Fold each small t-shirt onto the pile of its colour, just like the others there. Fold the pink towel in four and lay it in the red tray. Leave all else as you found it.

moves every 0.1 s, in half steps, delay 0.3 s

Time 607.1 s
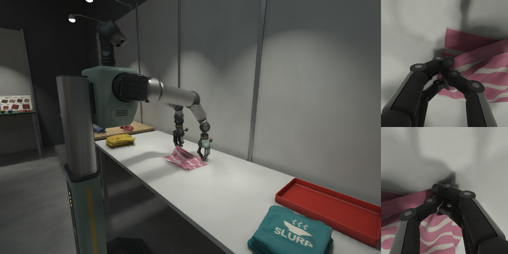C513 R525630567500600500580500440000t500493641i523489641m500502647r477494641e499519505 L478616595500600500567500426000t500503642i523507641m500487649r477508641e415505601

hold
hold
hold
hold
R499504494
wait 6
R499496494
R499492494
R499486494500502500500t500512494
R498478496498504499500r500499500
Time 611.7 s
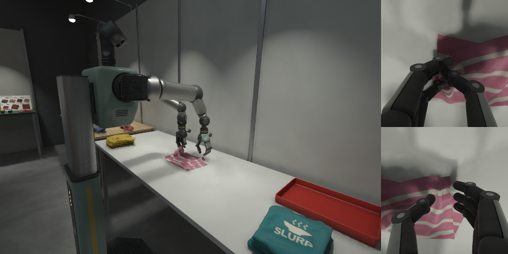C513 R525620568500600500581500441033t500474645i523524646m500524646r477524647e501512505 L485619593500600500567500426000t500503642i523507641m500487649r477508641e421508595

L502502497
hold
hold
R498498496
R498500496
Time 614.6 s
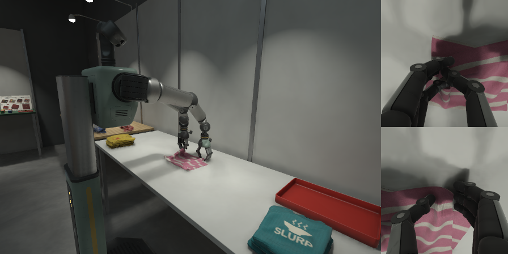C513 R525630569500600501584501446032t500474645i523524646m500524646r477524646e497520507 L487621592500600500569500427000t500503642i523507641m500487649r477508641e423510593

Ri500496500m500496500
R497504493t500504500i500496500m500496500r500495500
Rt500504500i500496500m500496500r500495500
Rt500504500i500496500m500496500
Rt500504500i500496500m500496500r500495500
Ri500496500m500496500r500496500
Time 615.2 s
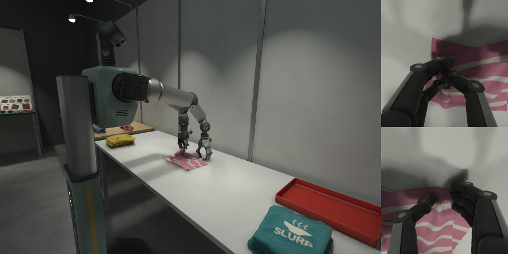C513 R525630569499600501584501446025t500477644i523519646m500520646r477519646e497520507 L487621592500600500569500427000t500503642i523507641m500487649r477508641e423510593

Rt500504500i500496500m500496500r500495500
Ri500496500m500496500r500495500
Rt500503501i500496500m500496500r500495500
Rt500503501i500496500m500495500r500495500 Lt500485491
Rt500503501i500496500m500495500r500495500
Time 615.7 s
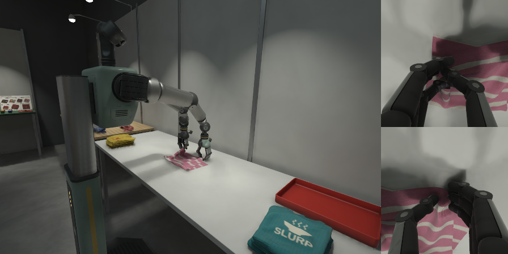C513 R525630569500600501584501446015t500482644i523514646m500514646r477512646e497520507 L487621592500600500569500427000t500503642i523507641m500487649r477508641e423510593

Rt500504500i500496500m500495500r500495500
R500504493t500504500i500495500m500495500r500495500
Rt500499500i500495500m500495500r500494500
Ri500495500m500494499r500494499
Ri500495500m500493499
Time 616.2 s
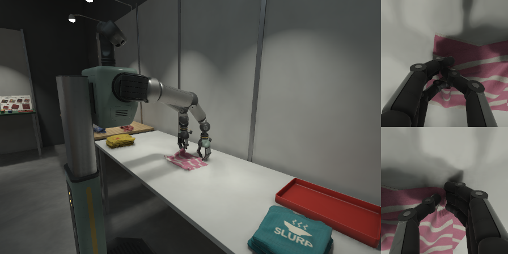C513 R525630569500600501584501446005t500485645i523508646m500508647r477506647e497520507 L487621593500600500569500427000t500503642i523507641m500487649r477508641e423510593

Rt500503499i500499499m500497498
Rt500513496i500496498m500493497r500494497
Rt500521491i500492496m500489495r500490495
Rt500522489i500491495m500487494r500489494
hold
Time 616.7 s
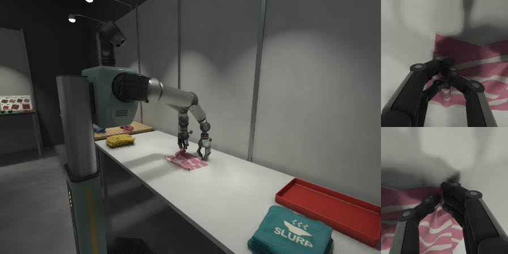C513 R525630569500600501584501446003t500485644i523502646m500505647r477501647e497520507 L487621592500600500569500427000t500503642i523507641m500487649r477508641e423510593

Rt500521489
Ri500499500
R500504493
hold
hold
hold
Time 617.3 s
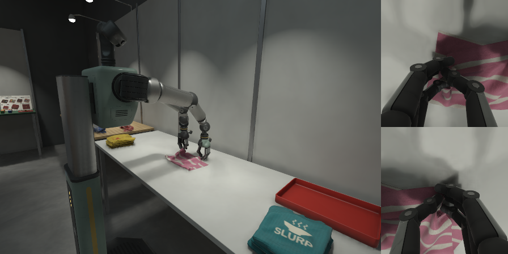C513 R525630569500600501584501446001t500488644i523493641m500507647r477497645e497520507 L487621592500600500569500427000t500503642i523507641m500487649r477508641e423510593

hold
hold
hold
R500506493
hold
R500504493m500485494
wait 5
R499496494
R500494493498502499500
R500488493
R497478493498502499500
R496474495498504499500
R493476493
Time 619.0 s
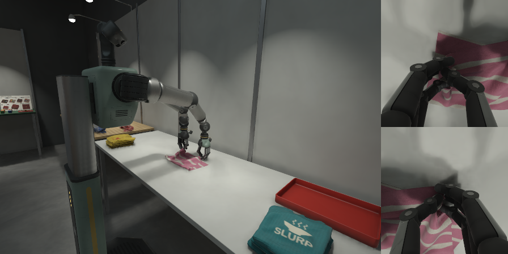C513 R525629569500600500584500445001t500488644i523493641m500507647r477497644e497519507 L488621593500600500569500427000t500503642i523507641m500487649r477508641e423510593

R491478492499504502500
R490478489
R492482490500502500500
R493486493
R494494494
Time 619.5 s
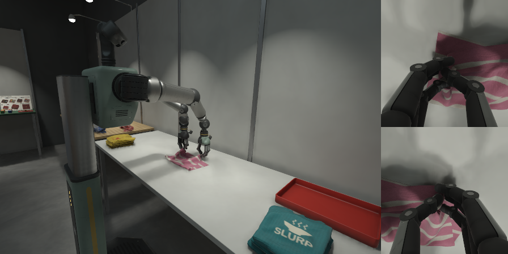C513 R524624568500600499582500443001t500488644i523493641m500507647r477497644e500514505 L487621592500600500569500427000t500503642i523507641m500487649r477508641e423510593

hold
hold
hold
hold
hold
R492492490 L495494497501500498500
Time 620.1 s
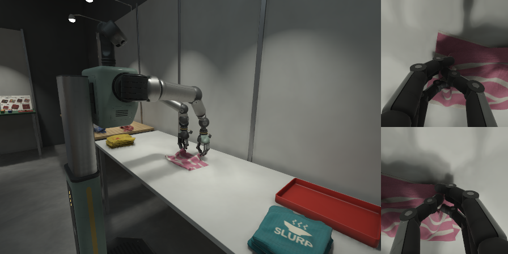C513 R524622567500600499582499442001t500488644i523493641m500507647r477497644e502512504 L487621592500600500569500427000t500503642i523507641m500487649r477508641e423510593

R487486483501500498500 L492488495502502497500
R483480475505500496500 L486482492502504497500
R477478469505498496500 L482478487502506497500
R475474468503498495500 L482474487505506496500
R474474470503500495500 L481474488505506496500
R474474470503500495500 L480476487503506495500
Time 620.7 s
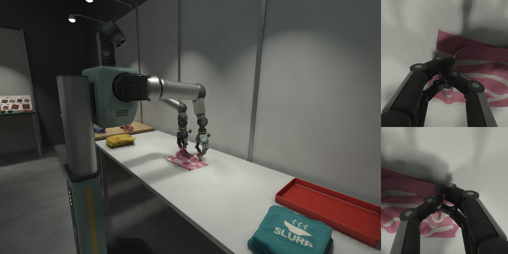C513 R520619563502600502582499443001t500488644i523493641m500507647r477497644e509507497 L485618591502600501567500425000t500503642i523507641m500487649r477508641e420507597

R474476470502498497500 L480478487503506495500
R474476470502498497500 L478478486502506497500
R474476470503498495500 L478476486502506497500
R474476470505498496500 L478476486503504495500
R472476469503498495500 L476476485506504494500
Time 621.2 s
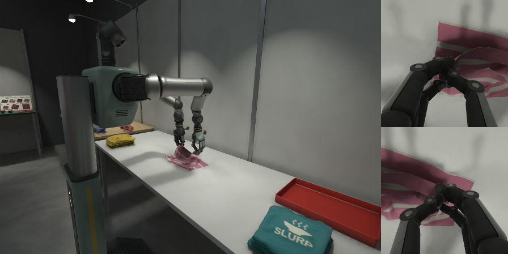C513 R514612555507600504582497443001t500488644i523493641m500507647r477497644e515500488 L480611588507600505562499422000t500503642i523507641m500487649r477508641e414502602

R472478469504500493500 L477476483506506494500
R473478471504500493500 L477476483504506493500
R471478470504500493500 L475476484503504495500
R471476470504498493500 L475474484506504494500
R473476471504498493500 L474476481506504494500
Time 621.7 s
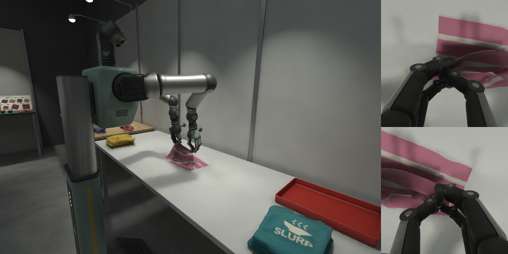C513 R507606547512599509583495444001t500488644i523493641m500507647r477497644e519495481 L475605584513599508558500419000t500503642i523507641m500487649r477508641e408497605

R471478470503500495500 L472476480506504494500
R471478470503500495500 L471476482506506494500
R471480470503498492500 L471478482505506496500
R471482470503498492500 L469478481503504495500
R469482471504500493500 L471478479504504493500
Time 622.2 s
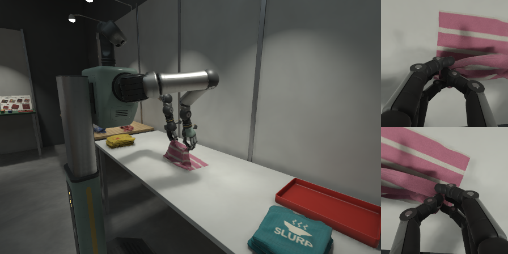C513 R499600539518597513583492444001t500488644i523493641m500508647r477497644e520491476 L467598579519597513554501416000t500502642i523507641m500487649r477508641e403492608

R469482471504500493500 L471480479506506494500
R469482471503498495500 L469480478505506496500
R469482471500498496500 L467480477504504498500
R466484472500498496500 L467480477504504498500
R466484472500498496500 L464482478506506499500e500480496
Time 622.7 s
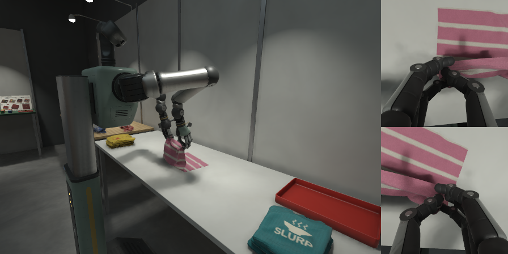C513 R492595532523596517583489445001t500488644i523493641m500508648r477497644e520488476 L461593574524596516551502414000t500502642i523507641m500487649r477508641e399489609

R466486472502498497500 L464482478506506499500
R466488472503498495500e481474526 L463486477504506498500
R466492472500498496500e473464535 L464488475504504498500
R469494474e476474530 L463494477503502499500
R471498475 L463498477501502503500
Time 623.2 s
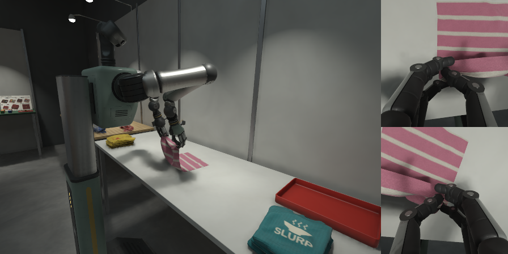C513 R482591524527594519583487446002t500488644i523493641m500508648r477496644e516484481 L451589567528594518546504411000t500502642i523507641m500487649r477508641e398485609

R473502476499500502500 L461502476
R472504478498500503500 L464502475498500503500
R478504482496500502500 L471502479498500503500
R484504488 L476502485
R491502492
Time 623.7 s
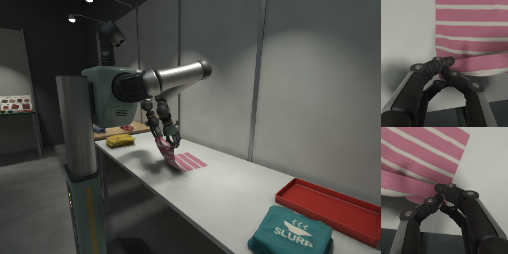C513 R474592518526595518584487447002t500488644i523493641m500508648r477496644e512481487 L441588561527595518545504411000t500502642i523507641m500487649r477508641e400484607

L495500497
R499500497 L498500499
hold
hold
hold
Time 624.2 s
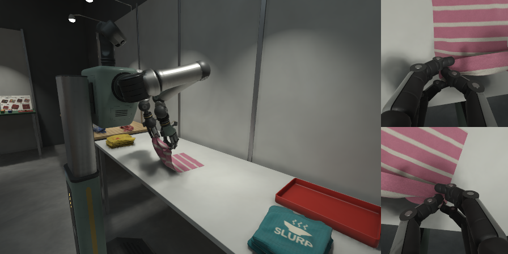C513 R472592518526595518584487447002t500488644i523493641m500508648r477496644e511481489 L439589560526595517545504411000t500502642i523507641m500487649r477508641e401484607

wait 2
R503500499 L504498505
R507500504 L511498509
R511500509 L519500514
R516500512 L523500519
R518502513501502498500 L525500520501500498500
R516502512 L527498521
R516502512499502497500 L527498521501502498500
